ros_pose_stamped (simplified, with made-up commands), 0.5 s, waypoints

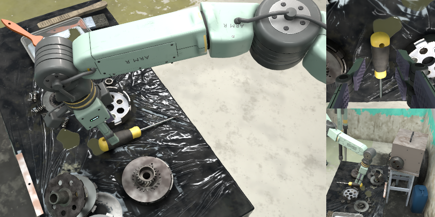R 693 434 573, -2 -26 -97, 100 -5 -1, 45. Camera 290 554 1226, 49 -32 -81, -50 -86 4
pose: {position: {x: 0.6932, y: 0.4337, z: 0.5733}, orientation: {x: 0.718, y: 0.683, z: -0.098, w: 0.089}}
gripper: {position: 0.0448}

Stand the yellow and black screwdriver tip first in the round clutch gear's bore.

pose: {position: {x: 0.6927, y: 0.4293, z: 0.5595}, orientation: {x: 0.717, y: 0.684, z: -0.095, w: 0.089}}
